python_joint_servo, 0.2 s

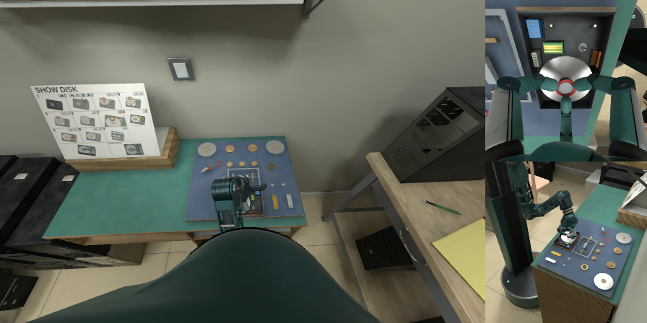R joints -20 0 132 -25 -98 -151, 385 60 901, 0 0 -100, -94 35 0, 28, tips 0 -23 136, 19 11 136, -19 11 136. Torso joints 690. Base. Head 7 54. Camera 103 9 1575, 58 7 -81, 12 -99 0
arm.servo_j([-0.343, -0.002, 2.301, -0.433, -1.713, -2.639])
arm.gripper.move(0.028)
arm.move_thumb(0.000, -0.023, 0.136)
arm.move_index(0.019, 0.011, 0.136)
arm.move_middle(-0.019, 0.011, 0.136)
torso.move(0.690)
base.move(0.000, 0.000, 0.000)
head.move(0.122, 0.943)

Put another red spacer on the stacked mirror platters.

arm.servo_j([-0.343, -0.009, 2.291, -0.432, -1.697, -2.632])
arm.gripper.move(0.024)
arm.move_thumb(0.000, -0.022, 0.136)
arm.move_index(0.017, 0.010, 0.135)
arm.move_middle(-0.017, 0.010, 0.135)
base.move(0.000, 0.000, -0.001)
